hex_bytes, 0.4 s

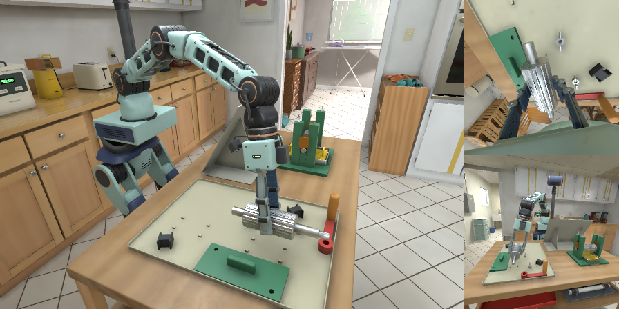R 74 397 472, 8 95 -30, 42 24 87, 54. Base. Camera 487, -1 44 90, 100 3 0

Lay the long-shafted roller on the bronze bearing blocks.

676AAF49D7F379EB00ABC800800800
